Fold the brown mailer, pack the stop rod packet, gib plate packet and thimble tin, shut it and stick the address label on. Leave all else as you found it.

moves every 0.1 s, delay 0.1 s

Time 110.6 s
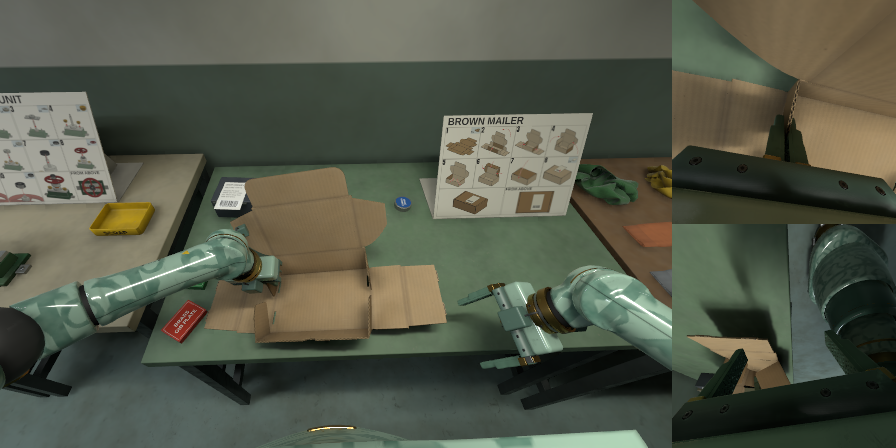C550 R569642299447584507508514401104e628580232 L463658336523594526597477497002e401585275

R468548501492512506500e466543499
R465535501496506502500e469535501
R474506500499502500500e486515502 L500502500499500501500
R485483500500501501500e501499501 L500502500499500502500
R490480501502500504500 L501503500500500505500
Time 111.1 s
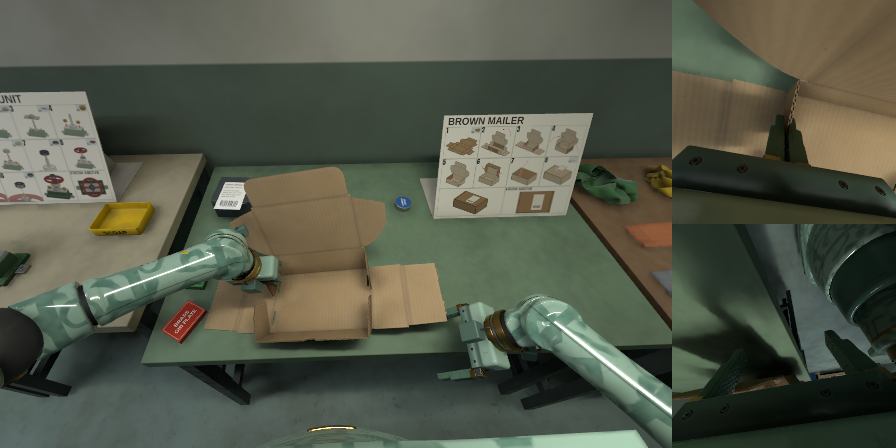C550 R555653299442581507495506400104e618592232 L464658336522594525598478497002e402585276

R489488502505501506500 L502503500500500508500
R484492502509502504500 L502503500500500510500
R480493503512503501500 L502503500500500511500
R476492504514504497500 L503504500500500512500
R474491504516505493500e473518478 L503504500499500513500
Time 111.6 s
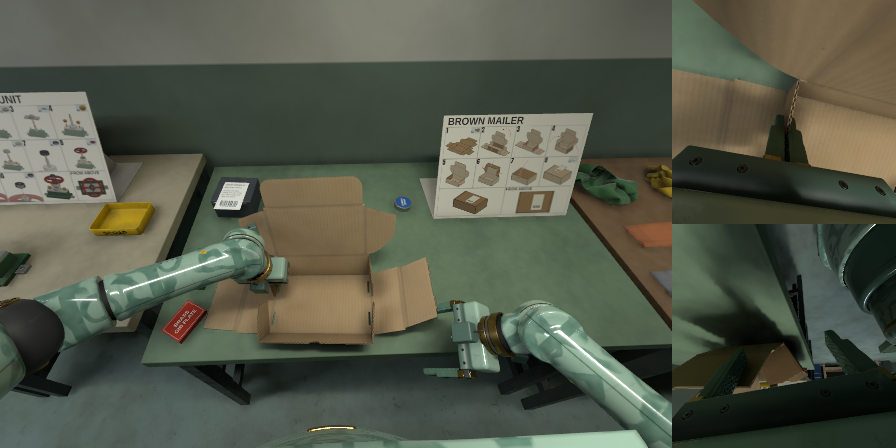C550 R546648300440576523491522403104e614596225 L465658336505596526600495498002e408586280

R468489505518506490500e460524475 L502505500499501512500
R467489506516506490500e454524477 L501505500499501509500
R478492504510504494500e468515486
Re489505495 L499504500
hold
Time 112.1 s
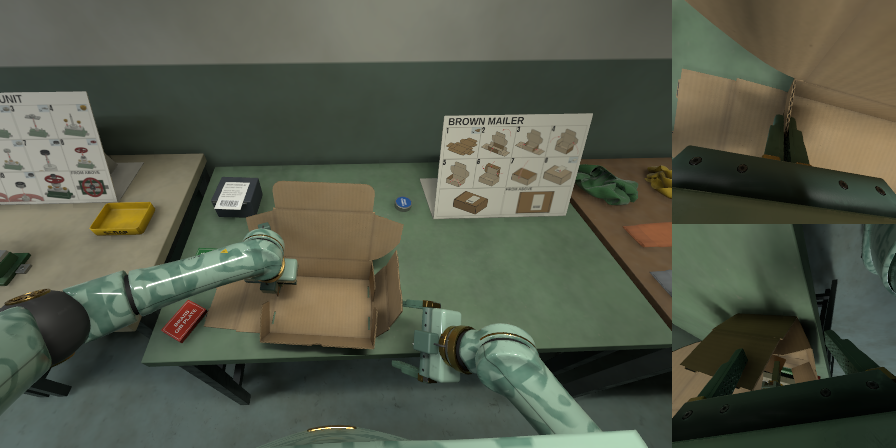C550 R534644302452576544488544411104e598604216 L466658336496596527600504498004e412586282

R501500501500500500500
L499504500499501504500
R499500500500500499504
R490503501507505496500 L498505499502501504500
R476506502518511491500 L498507498506501503500
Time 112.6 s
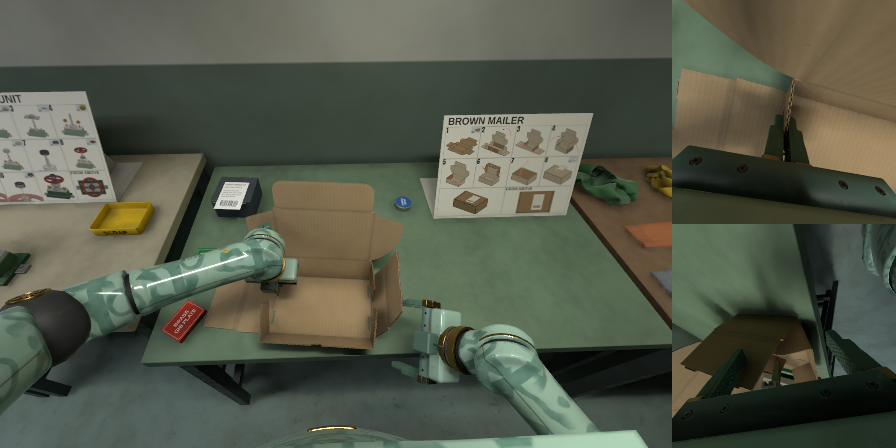C550 R533644302455575548486547413108e594605213 L466658336496596528600505499004e412586281

R467506502520513488500e414505452 L498507497507501503500
R465506502514510490500e420501468
R470506505506505493482e444500490
R482502509500501496500
R492497511498499497481
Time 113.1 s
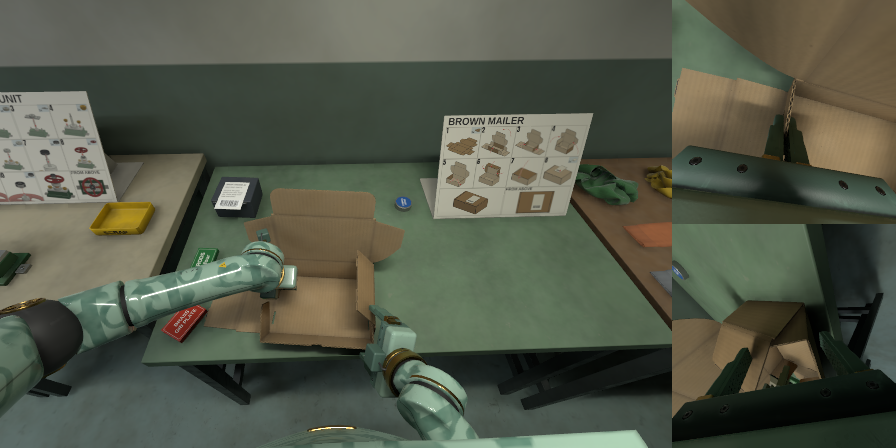C550 R519647305474569568484566427090e562607201 L466659336496594535600504499004e411588279

R494497512
R494498512500500498481
R495499514503501497500e495504511
R496500512504501497500e500504509
R497500508503501499500e501503506
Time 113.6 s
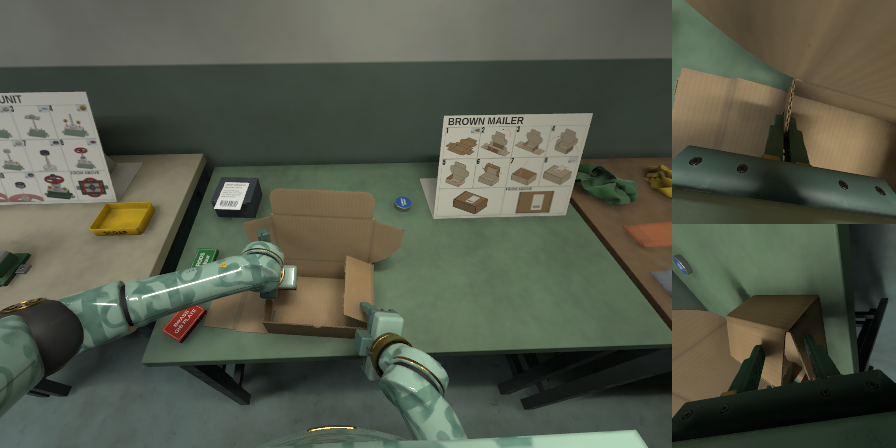C550 R517646311478568570486569429053e559609207 L466659336496594535600504499004e411588280

Re500501502
hold
hold
hold
Re511503506
Re519505511
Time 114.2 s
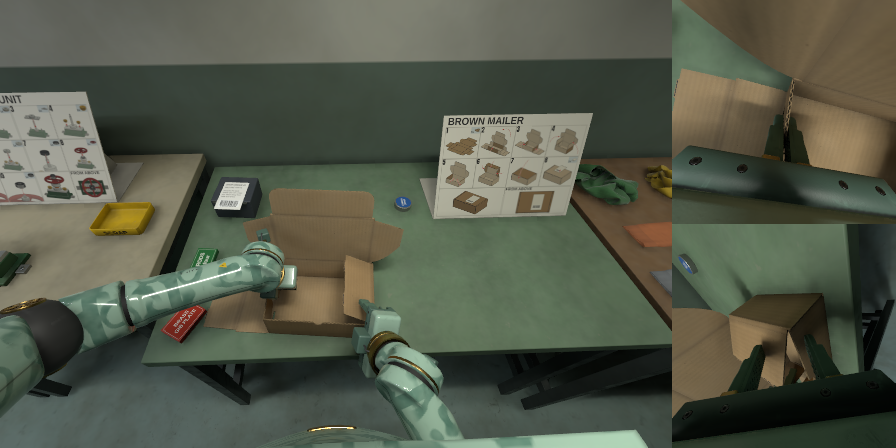C550 R516646312478567571486569429053e560610208 L466659336496594535600505499004e411588280

R495504502494496497511e513508521
R486511504481487490500e490511540
R485517506473480483533e480511556
R498521507475477480500e487508559 L499504500
R513522505481475479540e499505547
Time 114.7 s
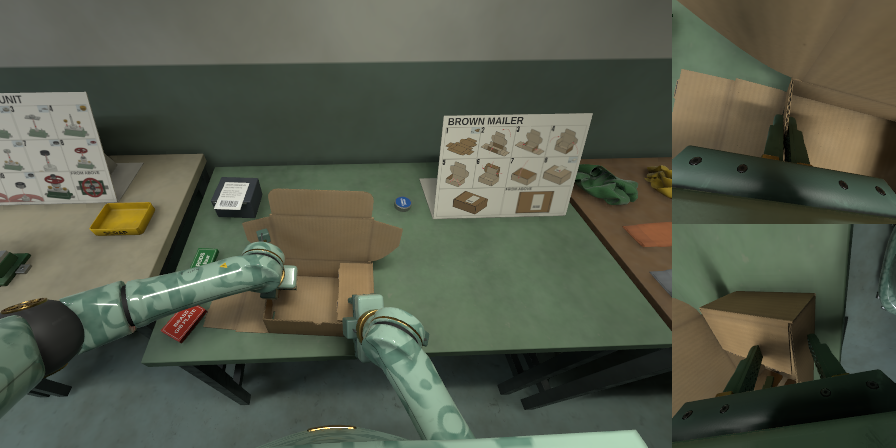C550 R513652313483589542517544412086e558614228 L466659336496594535600505499004e411588280

R523513499489472480524e510502529
R525506499496465482507e526501522
R524506508503456484500e544498526
R518506518509450484469e552494532
R509502523515450484500e548490533
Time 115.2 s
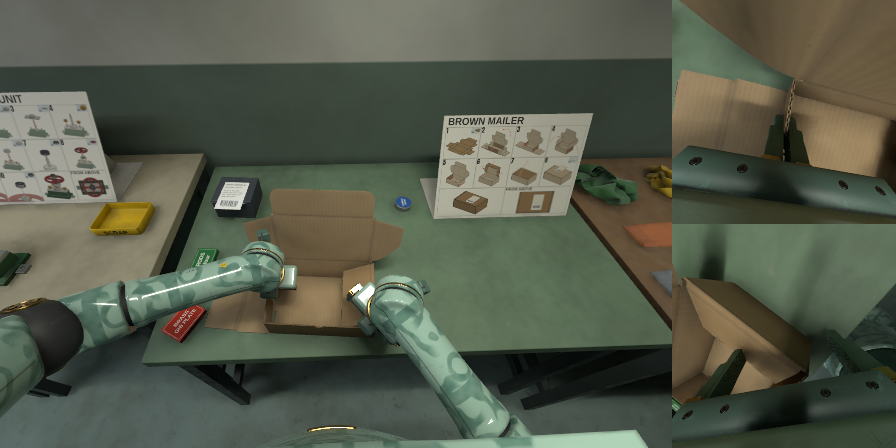C550 R523656317490594533581526448080e573614244 L467659336497594535600504499004e411588280

R501501520515458483472e532490528
R495504514513471480500
R496507508509484479486
R499507505506493481500
R503504506504498484489
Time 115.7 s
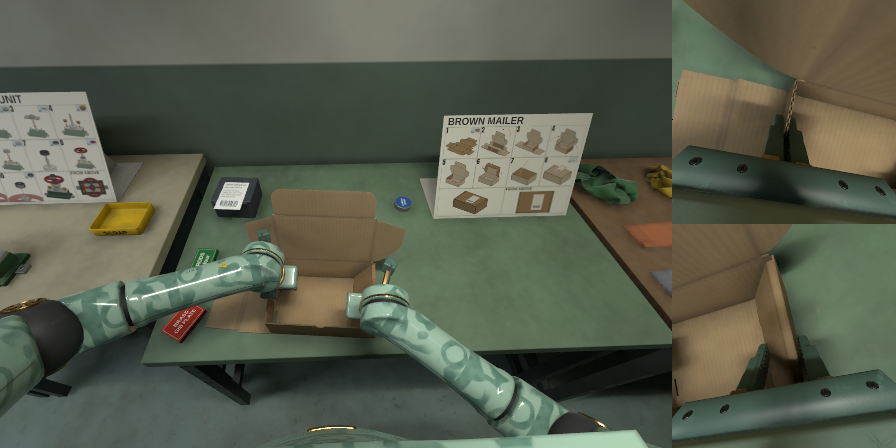C550 R522658324503588548600499495039e577612253 L467659336497594535600504499004e411588280

R505502506504500487500
R504500506504500491490
R504500506503501495500
R504500506502501501490 L498503499499501504532
R503501504502502508490 L499502499
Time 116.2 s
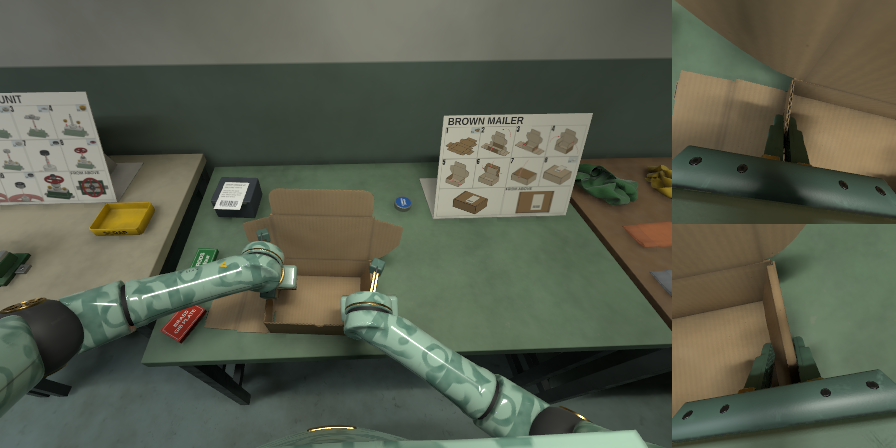C550 R524658326511584553599489496024e576612254 L466660336496594535600505499009e411588279

R502502502502502511490e518497500 L499500500
R502502500501501506490 L500498501
R502502500500501501492
hold
L500495499
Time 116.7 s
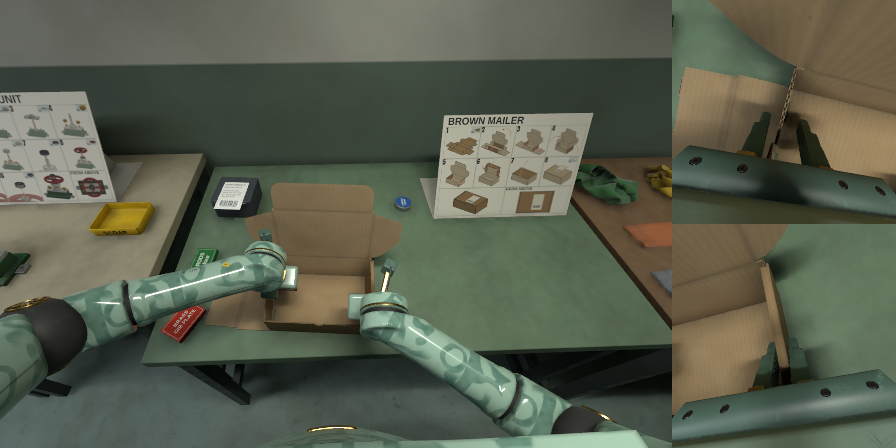C550 R524658326502584554600500495014e581611254 L466659336493594534600508498036e412588280

L501485495
R501503500500501499490 L501477493e491491503
R501505500 L501474492
R501509500 L500474492
R500513500500501499496 L501474493
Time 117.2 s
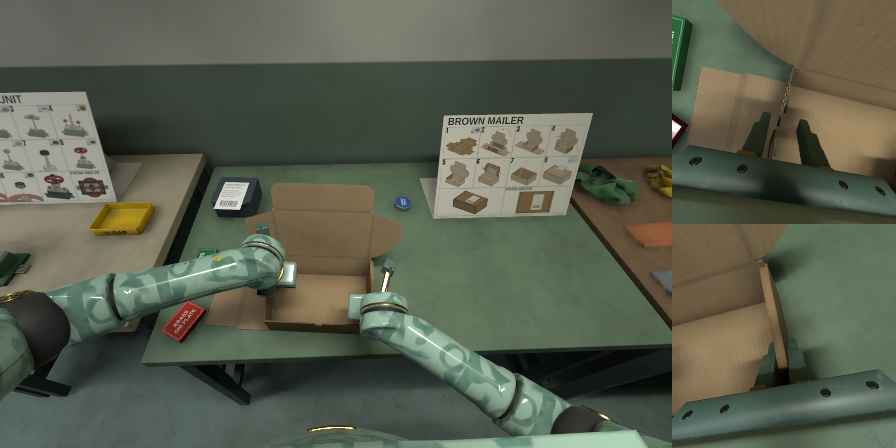C550 R524658327502584555600500495011e581611254 L466648332493594534600508498036e407584281

R500518500 L501480495
R500523500 L500491499
R500518501
R500514500499500500500
R500513500499500500506
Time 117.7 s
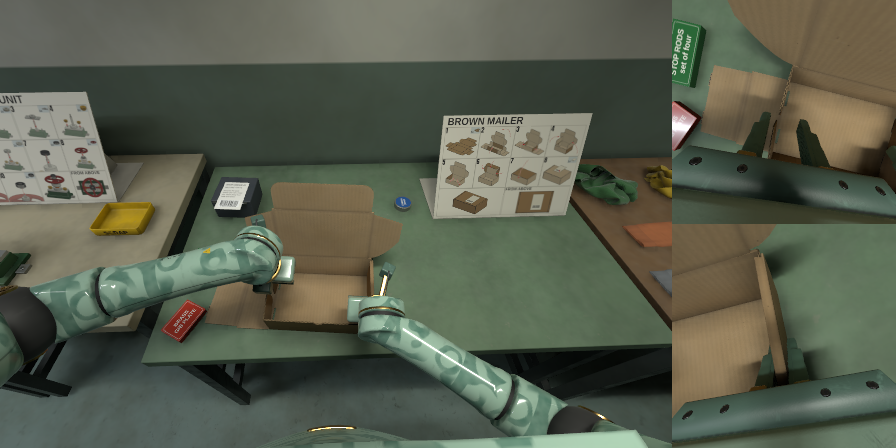C550 R524661327503584554600499495010e580611255 L466643331493594534600508498036e406583282

R500513500499500500504
hold
hold
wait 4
L500500503
hold
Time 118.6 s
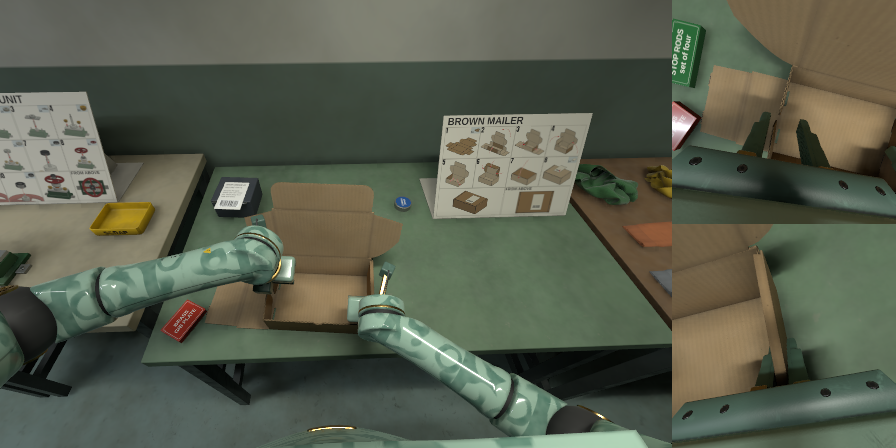C550 R524661327503585553600499495010e580611255 L466643331493594534600508498036e406583282

hold
hold
R500514501
R500517501501500500505
hold
hold
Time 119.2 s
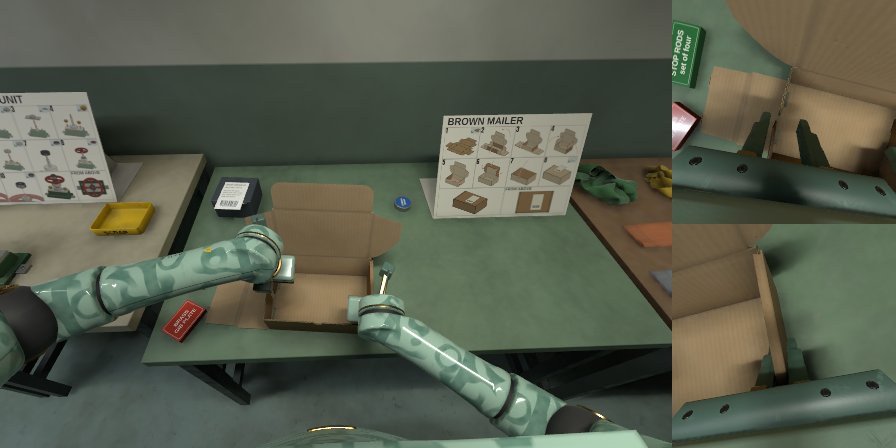C550 R524662327503585553600499495010e580611255 L467643331493594534600508498036e406582282

hold
hold
L500501502
hold
hold
R500501502500500500500
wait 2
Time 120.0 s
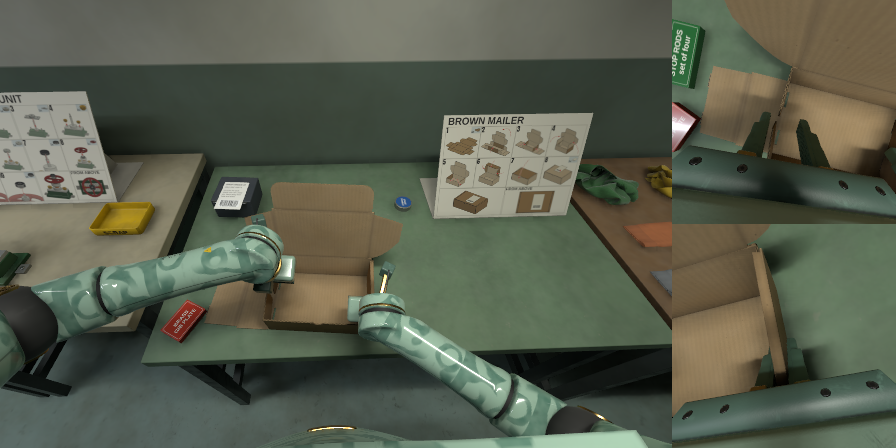C550 R524661326503586552600499495010e580611254 L467643331493594534600508498036e406582281

hold
hold
R500500500500500500500
hold
hold
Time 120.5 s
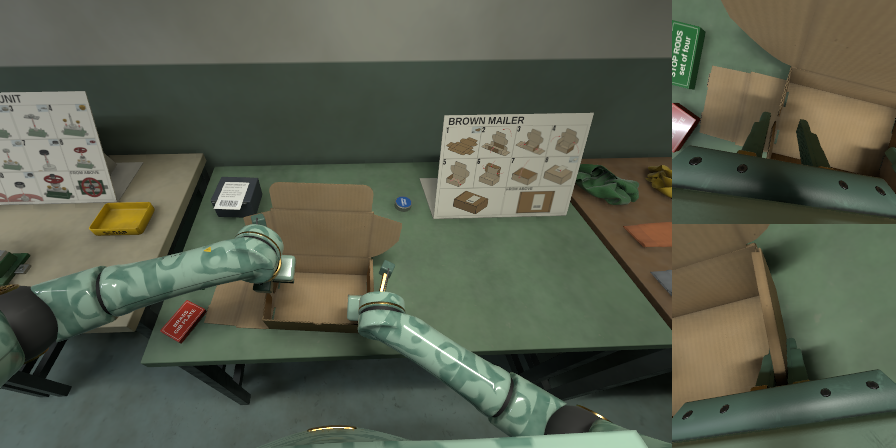C550 R524661326503586552600499496009e580611254 L467643331493594534600508498036e406582281

hold
R500502500500500500510
R501509500501501500504
R501516499503501500500
R501516498
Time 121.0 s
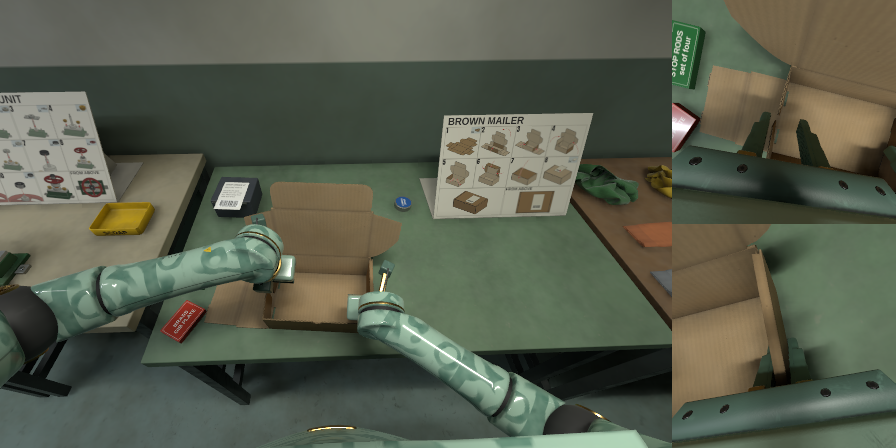C550 R524662328503585553600500495013e579611255 L467643331493594534600508498036e406582282

hold
hold
R502514500
hold
hold
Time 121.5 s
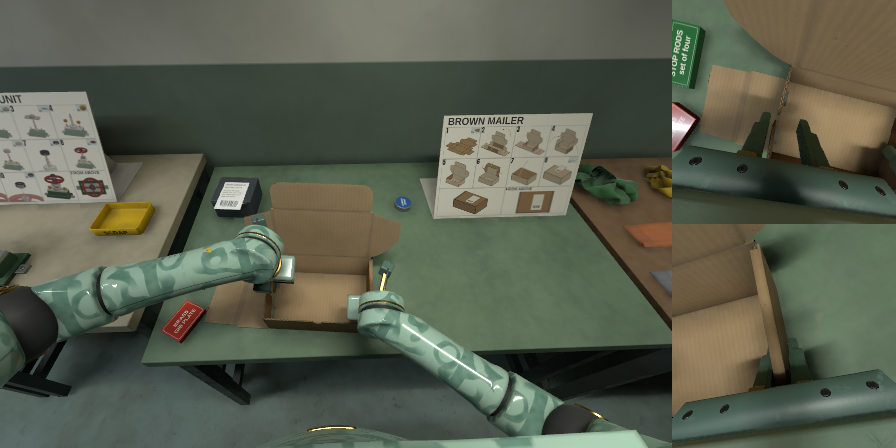C550 R524663327502586551600500495013e579611255 L467643331493594534600508498036e406583282

hold
hold
hold
hold
hold
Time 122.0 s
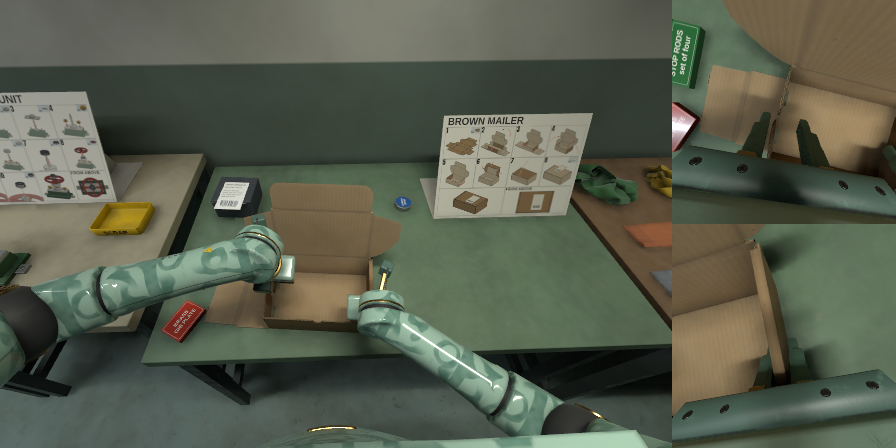C550 R524663327502586550600500495013e579611255 L467643331493594534600508498036e406582282

hold
R502507500505501499487 L486490503498501493488
R502502500 L472480505496501486476
R500501501 L465475505495501482500
R500501501 L465475505495502482488
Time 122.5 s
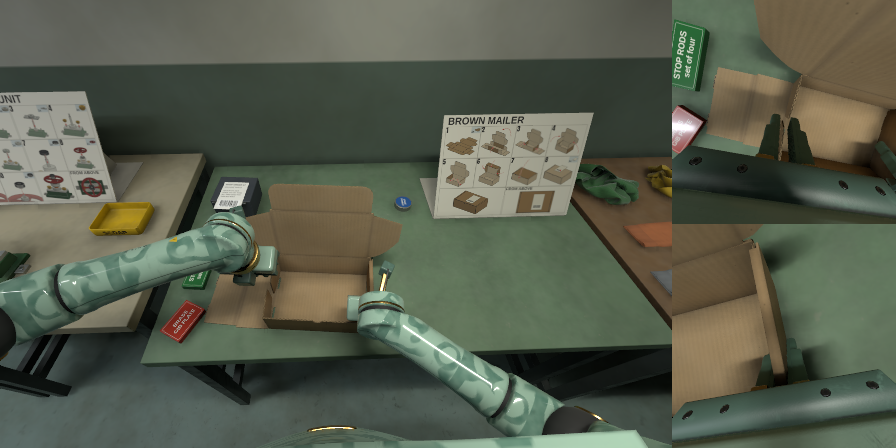C550 R524662326503586551600499495009e579611254 L457636332509595530600491497012e394576276

R501501501504500503500 L465477505495502483500
R501502501503500506500 L464481505495502483500
R502503501502500508500 L462493504496501485500
R502503501502500509500 L460505503496501487500
R502502501502501509500 L460513502496502489500
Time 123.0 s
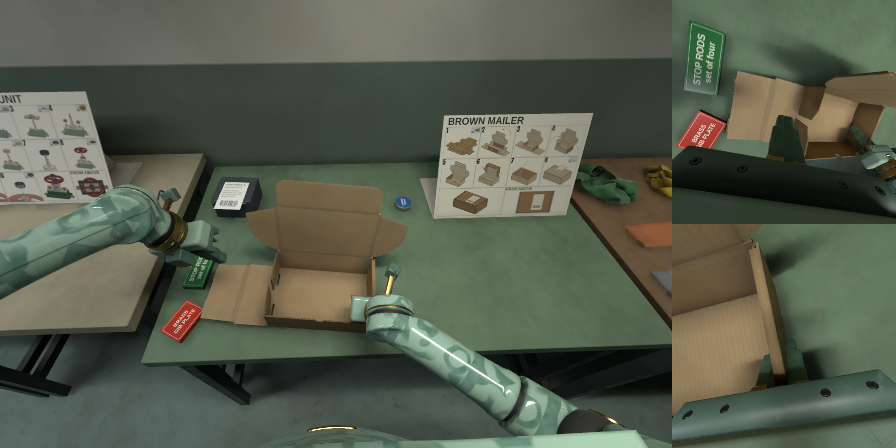C550 R524662327494585553599510495009e584610253 L437629334537590522593463496000e379567263

R501502501502500509500 L459515502496502489500
R501502501502500508500 L460516502496502490500
R501502501502500506500 L464519502497502490500
L485536501498501490500
L508553499499501491500
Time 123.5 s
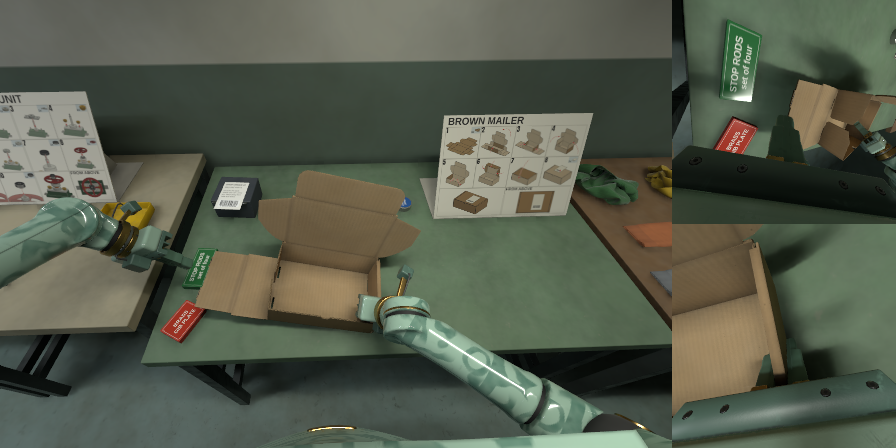C550 R525662327484583554597522495009e589609252 L419641336554583515584446496000e380571260

L526553498500500495500
L533541497
R500502501502500499500 L526511498501500500500
R500503501502500498500e499500502 L516486499501499498500
R500503501501500495500 L511479500502498496500
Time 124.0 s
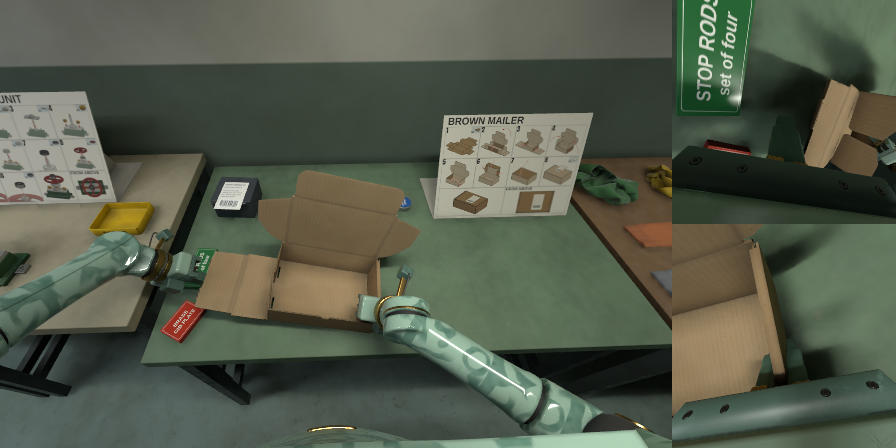C550 R524662327485583553598520495009e588609252 L431654335559579516580441496000e386580262

R500503501501500492500 L511485500503497494500
R499503501502500490500 L515489499504497495500
R499503501502501490500 L518489499505496497500
R499504501502500491500 L522487499506495501500
R500504501501500493500 L524485500507494505510
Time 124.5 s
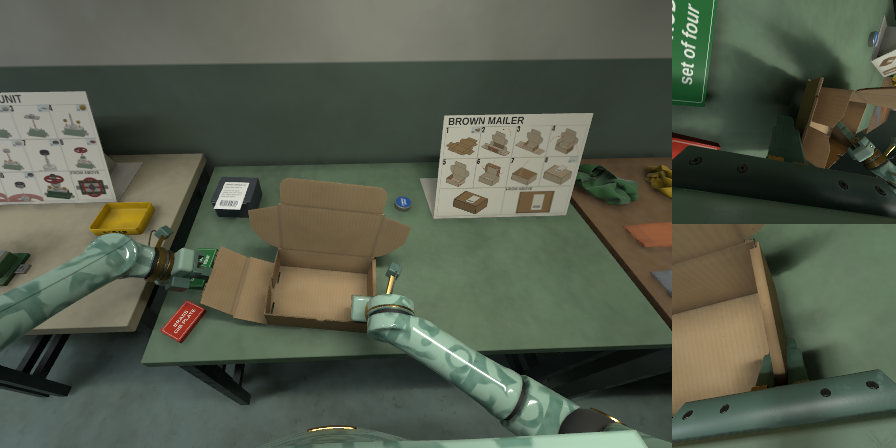C550 R524662327499585553600505495009e582611254 L439646334562574527577437497000e383579257

R500505501502501495500 L528484499508494508500
R500505501502501497500 L532484498508495509530
L532489499508496509500
R501505501 L530495500507496509532
R501505501502500499500 L527503500506496509500
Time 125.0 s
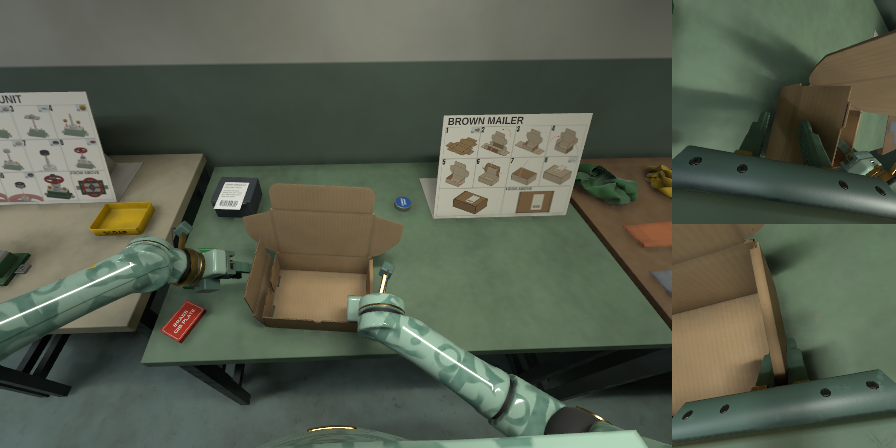C550 R524662327503585552600500495009e579611254 L455640334547578542587450496068e384580258

L526509500507496508522
L523515499507497505500
L519518499506497502490
L516521499503498503500
L515521499501500505481
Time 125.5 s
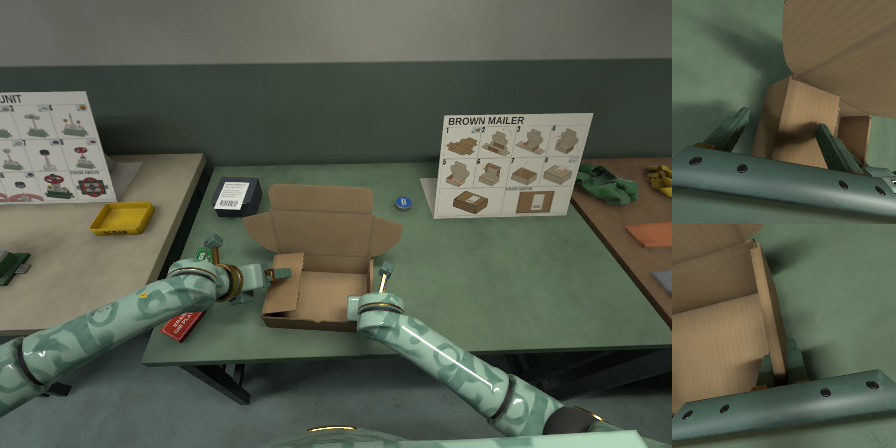C550 R524662327503585552600499495009e579611254 L467647333538576553591458496079e394591257

L510521499500500508500
L504520499500500511490
L499517500500500514500
L495514500500500516490
L494510500501500518500
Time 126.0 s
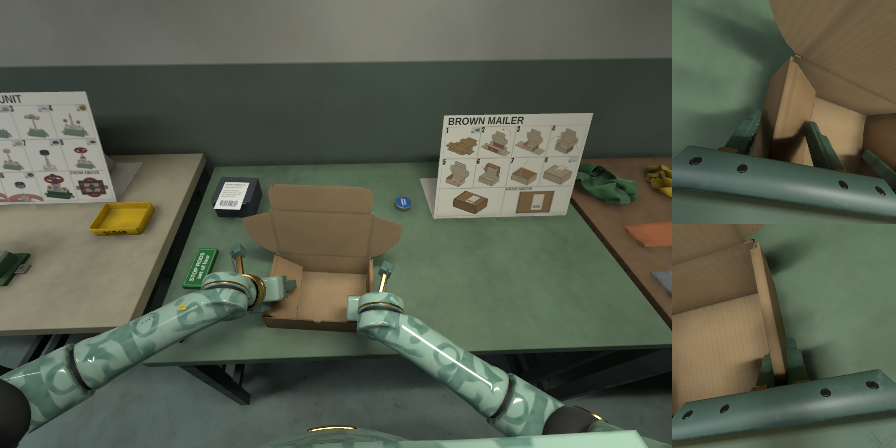C550 R524662327503586552600499495009e579611254 L469656333521582553597477496050e403597259

L493507500501500519489e515505508
L494506501500500518500
L494504501500500517490
L495503501500500514500
R501504500503501500521 L495501501501500511489
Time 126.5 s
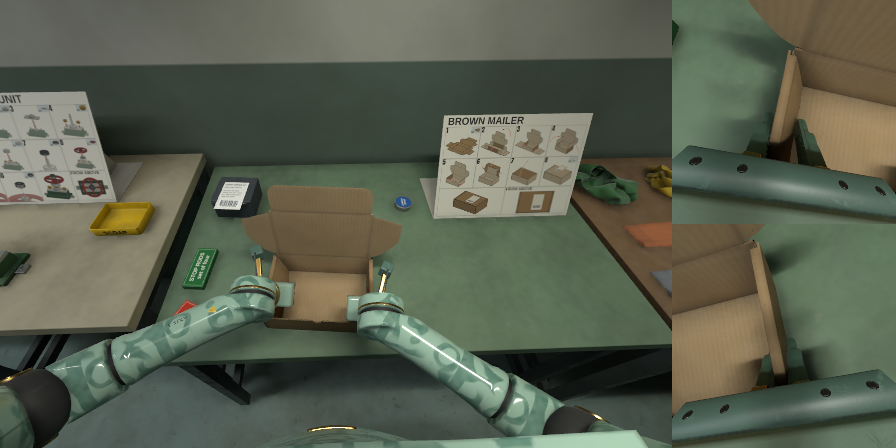C550 R523662327503586552600499495009e579611254 L466659333496584554600507495032e411600262

L495500500500500507500
L494501500500499503490
L496501499499499496490
R501502498502500499505 L497501498498499490490
R500487493 L498501498498499492491
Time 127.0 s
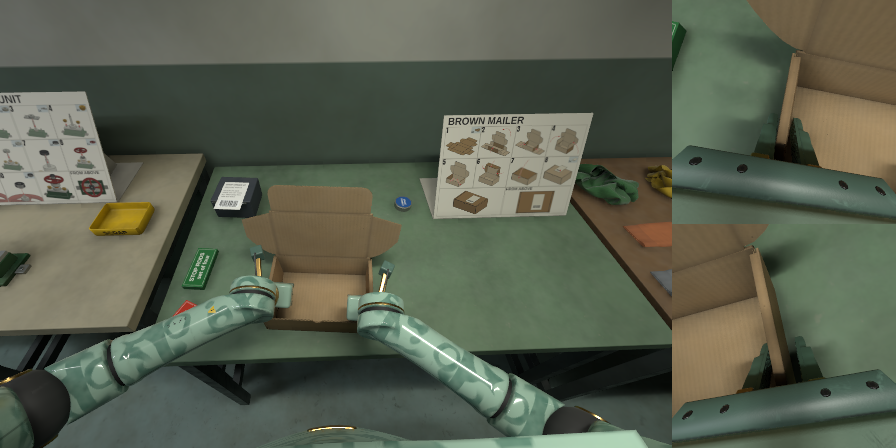C550 R524662327503585552600499495035e579611254 L464659332501585553600502495015e408599261

R500469488503500500505e504502489 L499501499
R500458485e502502488 L501500500500500500496
R500459486e497503489 L501501499
R500474492 L500503500
R500490497 L500505500
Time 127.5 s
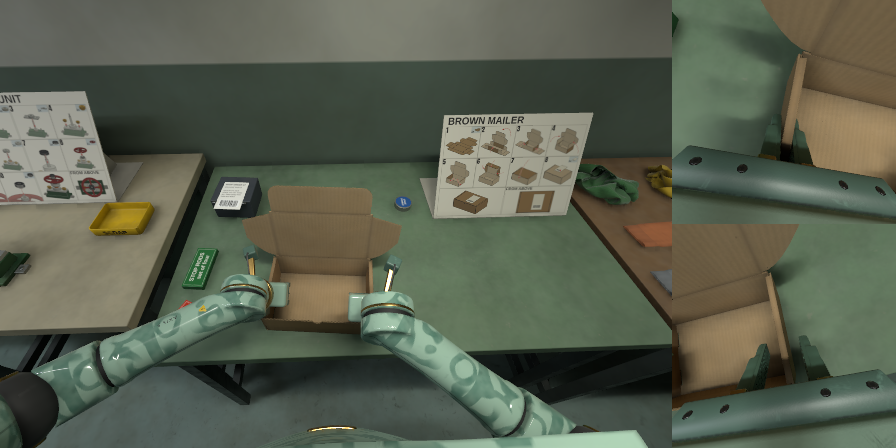C550 R524645320503584554600500495040e579612249 L464659332503585552600499496009e407599261

L500510500
L500514500
L500518499
L499518499
L499515499
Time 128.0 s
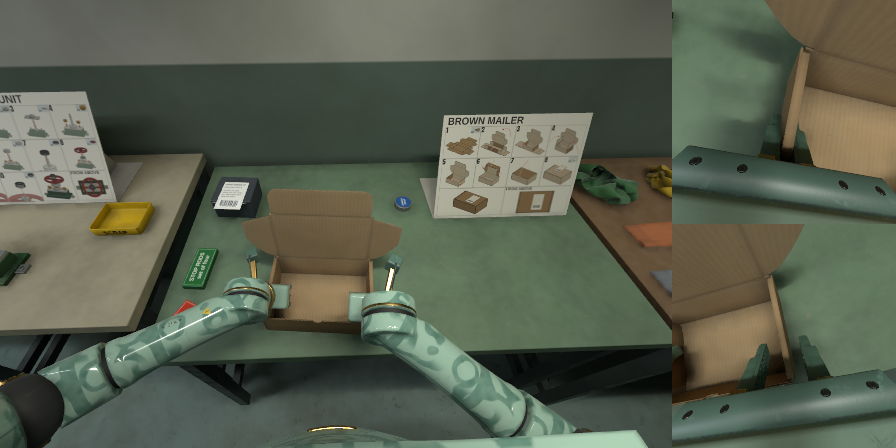C550 R524644320503584554600499495040e579612249 L464662333503585553600499496010e408600261

hold
L499513500
hold
hold
hold
R499500502
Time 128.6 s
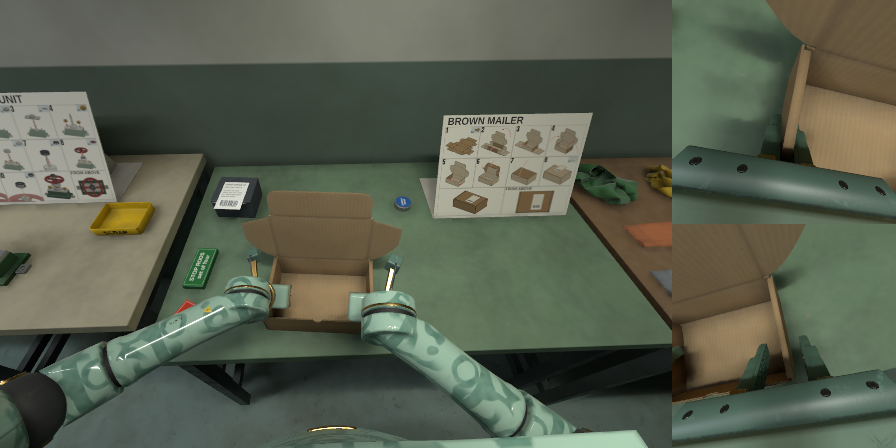C550 R524644320503584554600499495040e579612249 L464662333503586551600500496009e408600261

R499500503
R499500503
hold
hold
L499507500502500500521
R501500502 L500499499502500500527e497498499
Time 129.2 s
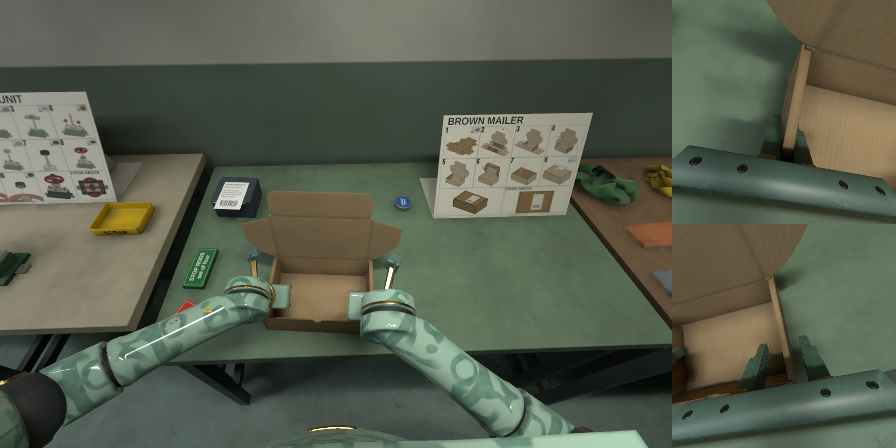C550 R523644321503584554600500495040e578612249 L464662333502586551600500496009e408600261

R510494503 L500479493e490495497
R520487504 L499459488501500499515e485493495
R525485505 L494452490498500500500e484490500
R526486507 L486457498493499500520e485486508
R525487509 L472472507488499500500e483481512
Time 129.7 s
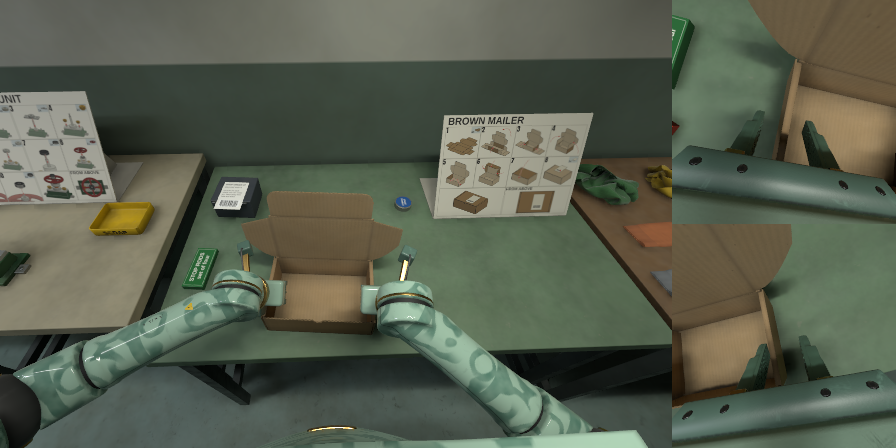C550 R532639323503584554600500495040e585611249 L462646328502587549600500496065e401595262

R525487509 L458485513485499500514e480477512
R526487508 L450494515485498500500e480476509
R527488508 L449499514487498500500
R527490508 L450502514488499500500
R527490509 L450504515488499500500
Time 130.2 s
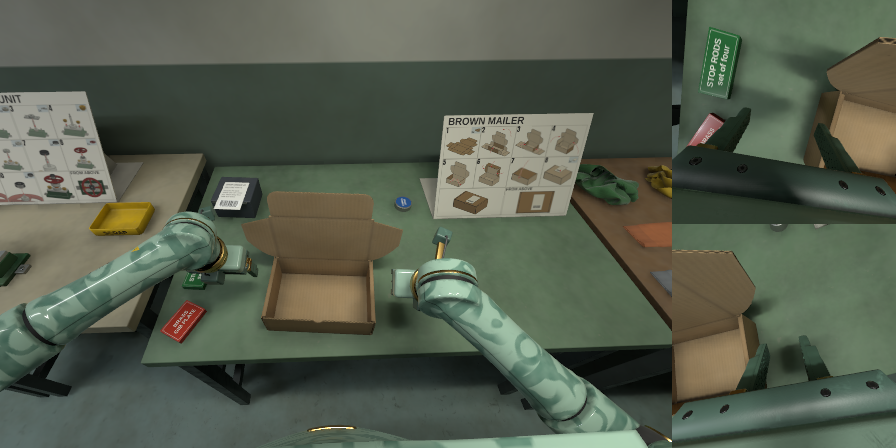C550 R546633327503584554600500495040e595607250 L439641335501596527600499499085e392584266

R527491509 L452505519488498500500
R525492509 L454506523488498500500
R516495505 L459508528488499500500
L466508530489499501500
L480505520493499501500
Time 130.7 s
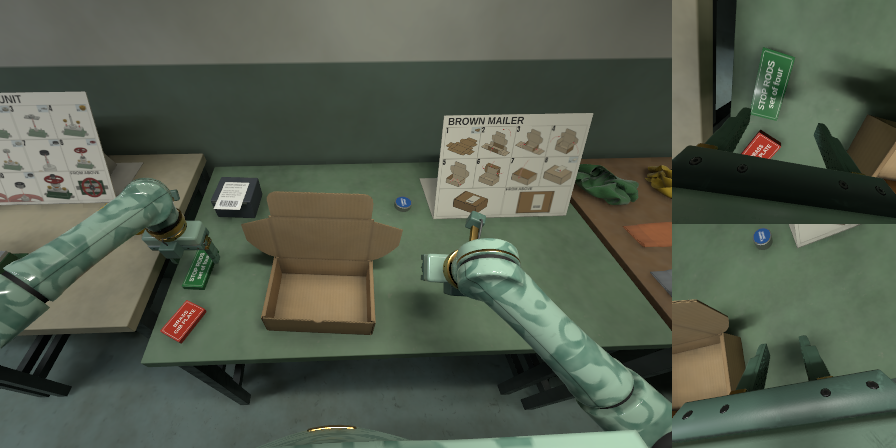C550 R557629331503584554600500495040e602603250 L415645347502600504600498501085e398579278

R500500500
L499500500
hold
hold
hold
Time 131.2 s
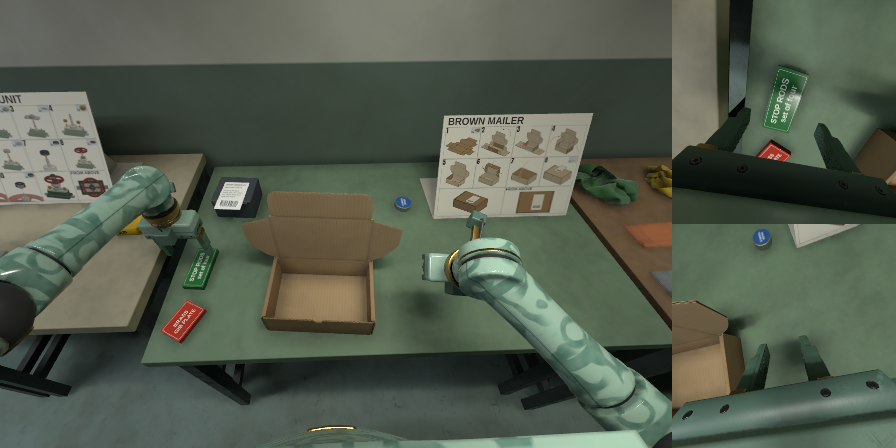C550 R557629331503584554600499495040e602603250 L411646351501600500600499502085e401578281

R500500499 L501500499
hold
hold
R501500499 L500500499
hold
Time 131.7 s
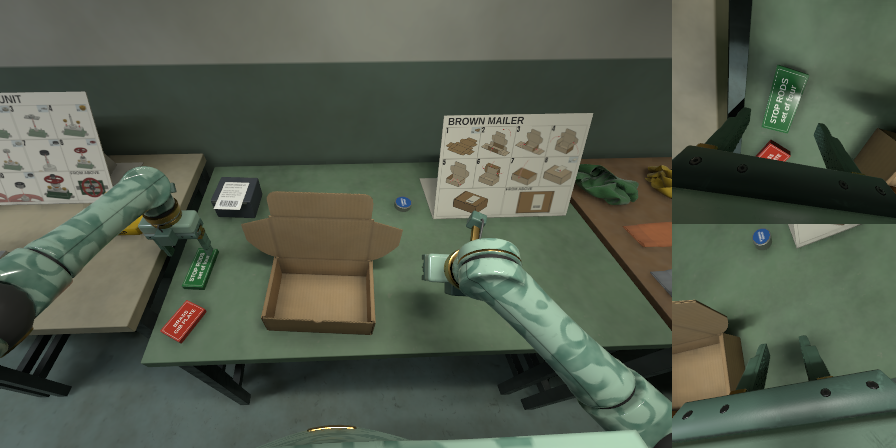C550 R557629331503584554600499495040e602603250 L412646351501600501600499502085e400578280

hold
L500509499500501500500
L500519500500502500497
L500523500500502500500
L500523500500502500500
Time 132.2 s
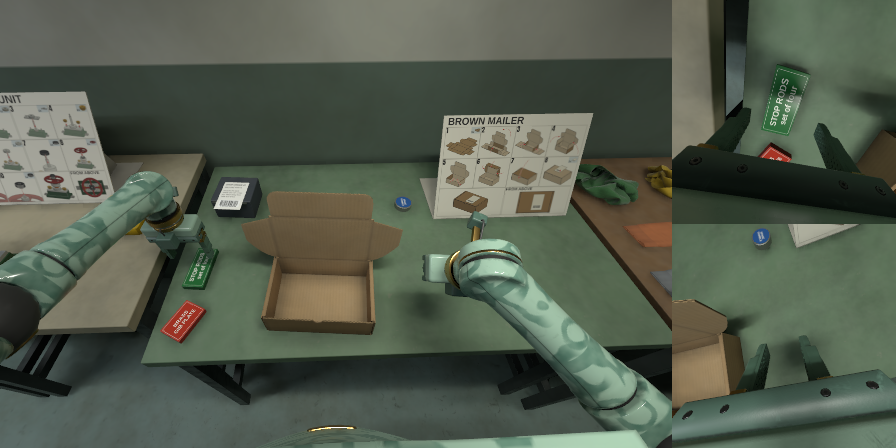C550 R557629331503584554600499495040e602603250 L411651350501600500600499500082e403580281

L500523499500502500500
L500522500500502500500
L499522500501502500500
L500521500501502500500
L500513499
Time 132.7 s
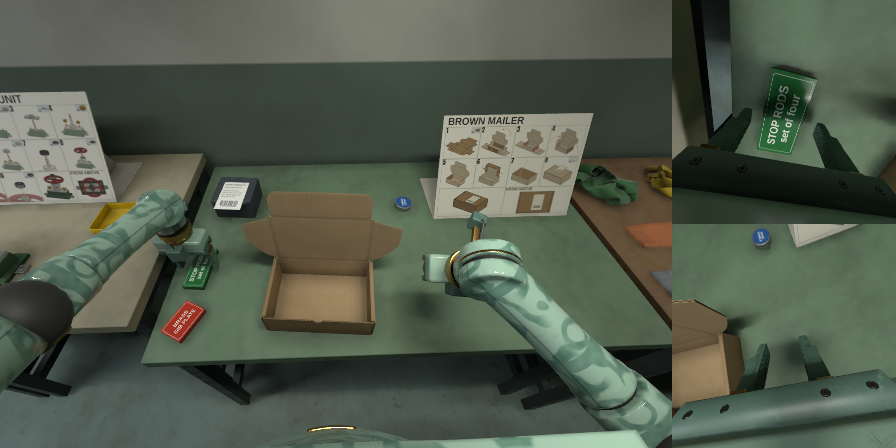C550 R557629331503584554600499495040e602603250 L411664350501600500600499497082e410583283

L500504500
hold
L500499500500500500495
hold
L500499500500500500495
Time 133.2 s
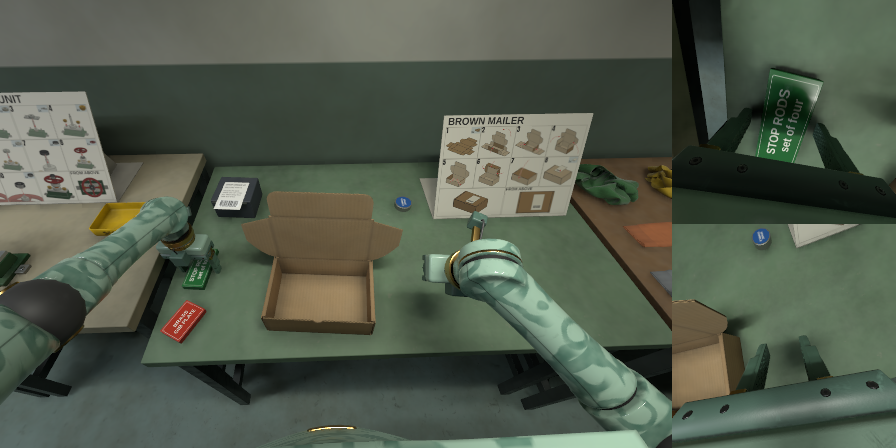C550 R557629331503584554600499495040e602603250 L411666350501600500600499496077e411583284

hold
L500500500500500500495
hold
L500499499500500500495
L500499499
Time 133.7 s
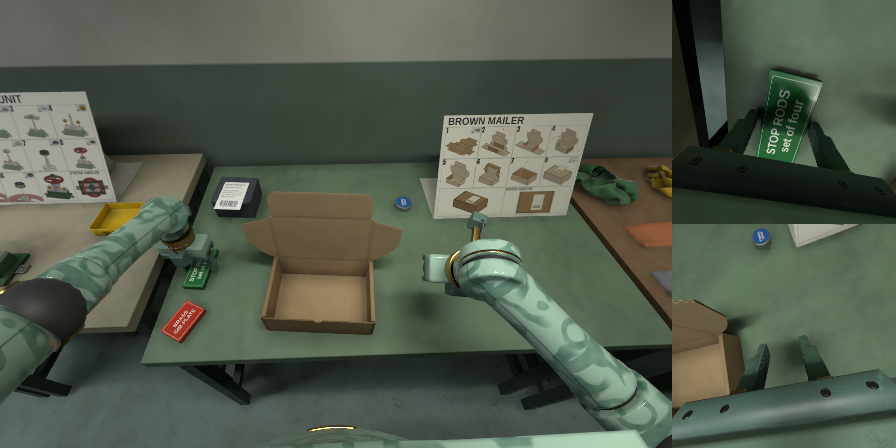C550 R557629331503584554600499495040e602603250 L411666351501600500600499496063e411583284

L500500499500500500495
hold
L500500500500500500495
hold
L500499500500500500495
